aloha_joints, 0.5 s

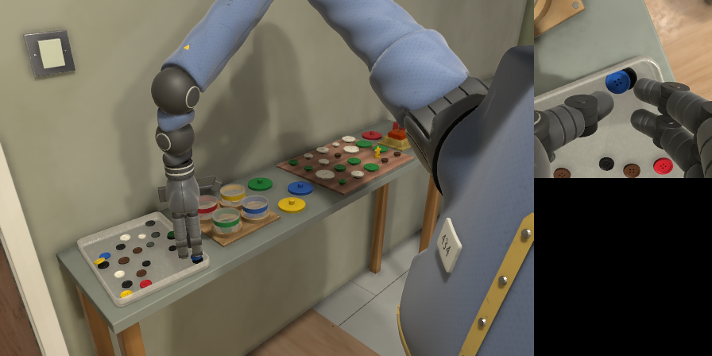R joints -31 128 13 130 -52 10 49, 545 -446 50, 0 0 -100, -17 99 0, 16, tips 0 -20 176, 15 19 178, -15 18 178. Torso joints 553. Base. Camera 387 376 612, -2 -90 -44, -100 4 -3
[-0.537, 2.240, 0.220, 2.272, -0.904, 0.175, 0.851, 0.10, 0.000, -0.020, 0.176, 0.015, 0.019, 0.178, -0.015, 0.018, 0.178, 0.553, 0.000, 0.000, 0.000]

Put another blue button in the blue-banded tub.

[-0.526, 2.231, 0.210, 2.281, -0.907, 0.170, 0.845, 0.11, 0.000, -0.020, 0.176, 0.015, 0.018, 0.178, -0.015, 0.018, 0.178, 0.553, 0.000, 0.000, 0.000]
